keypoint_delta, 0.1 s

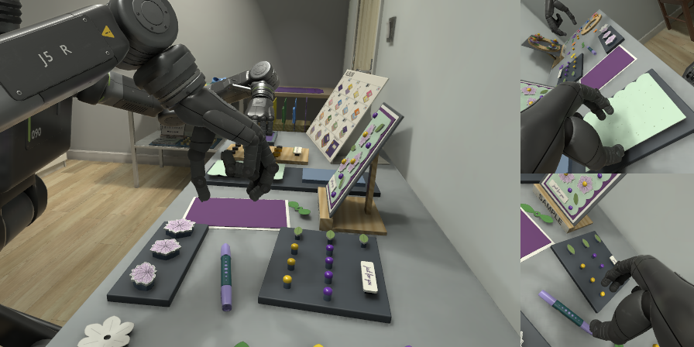R -36 182 464, -1 100 0, 97 0 23, 50, tips 15 14 124, 24 79 125, 6 79 125, -10 40 66, -22 39 60. L -16 258 961, -2 98 -18, 12 18 98, 45, tips 15 -17 124, 24 -77 126, 6 -76 126, -9 -40 66, -21 -39 59. Base. Camera 325, 1 32 95, 100 -3 0

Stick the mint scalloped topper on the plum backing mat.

R500500500496500498505500500t500500500i500500500m500500501r500500500l500500500 L499522508498501501497497493t500500500i500500500m500500499r500500500l499500500 B500500500
